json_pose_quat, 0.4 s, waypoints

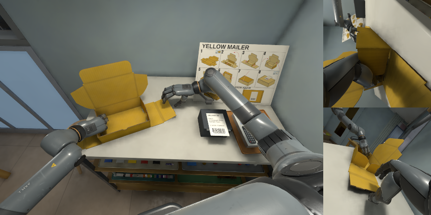R 579 -209 45, 14 48 -87, 25 83 50, 55, tips 17 11 123, 27 83 124, 6 83 124, -16 83 121. L 570 150 25, 78 6 -63, -9 100 -2, 0, tips 16 -40 123, 24 -54 125, 6 -53 124, -13 -54 120. Base. Head -17 50. Camera 124 -22 591, 61 -19 -77, -29 -96 0
{"right": {"position": [0.579, -0.209, 0.045], "rotation": [0.038, 0.140, 0.956, 0.257], "gripper": 0.055, "thumb": [0.017, 0.011, 0.123], "index": [0.027, 0.083, 0.124], "middle": [0.006, 0.083, 0.124], "ring": [-0.016, 0.083, 0.121]}, "left": {"position": [0.570, 0.150, 0.025], "rotation": [0.432, -0.044, 0.901, 0.012], "gripper": 0.000, "thumb": [0.016, -0.040, 0.123], "index": [0.024, -0.054, 0.125], "middle": [0.006, -0.053, 0.124], "ring": [-0.013, -0.054, 0.120]}, "base": [0.000, 0.000, 0.000], "head": [-0.295, 0.874]}

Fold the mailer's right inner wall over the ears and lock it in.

{"right": {"position": [0.585, -0.191, 0.031], "rotation": [0.037, 0.130, 0.954, 0.267], "gripper": 0.056, "middle": [0.006, 0.084, 0.124]}, "left": {"position": [0.571, 0.150, 0.020], "rotation": [0.435, -0.042, 0.899, 0.012], "thumb": [0.021, -0.067, 0.110], "index": [0.023, -0.036, 0.116], "middle": [0.006, -0.045, 0.120]}, "head": [-0.294, 0.873]}
